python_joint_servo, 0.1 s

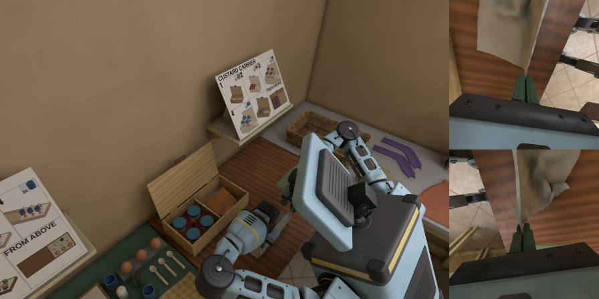R joints 148 32 -108 127 -74 79 172, 382 -123 109, 0 -8 -100, 99 12 -1, 2. L joints 141 35 -100 127 102 -81 0, 384 115 109, 1 0 -100, -100 -1 -1, 2. Torso joints 336. Base. Camera 82 678 1141, 51 -57 -65, -74 -67 0
right.servo_j([2.576, 0.561, -1.876, 2.210, -1.294, 1.385, 3.002])
right.gripper.move(0.002)
left.servo_j([2.454, 0.618, -1.746, 2.223, 1.784, -1.422, 0.003])
left.gripper.move(0.002)
torso.move(0.336)
base.move(0.000, 0.000, 0.000)

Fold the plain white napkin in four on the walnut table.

right.servo_j([2.578, 0.562, -1.873, 2.201, -1.289, 1.390, 2.994])
right.gripper.move(0.000)
left.servo_j([2.457, 0.617, -1.741, 2.214, 1.791, -1.428, -0.004])
left.gripper.move(0.000)
